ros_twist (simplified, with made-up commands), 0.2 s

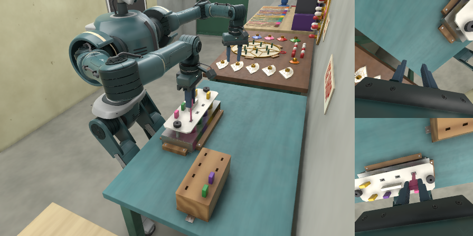R 341 -98 179, -1 1 -100, -1 -100 -1, 21. L 384 330 194, 0 1 -100, -88 -47 0, 38. Base. Camera 645 -785 627, -38 73 -57, 90 43 -5

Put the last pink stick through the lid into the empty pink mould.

right_twist: {linear: {x: -0.001, y: 0.000, z: -0.083}, angular: {x: 0.00, y: 0.00, z: 0.00}}
right_gripper: {position: 0.018}
left_twist: {linear: {x: 0.000, y: 0.000, z: 0.000}, angular: {x: 0.00, y: 0.00, z: 0.00}}
left_gripper: {position: 0.038}
cmd_vel: {linear: {x: 0.000, y: 0.000}, angular: {z: 0.00}}
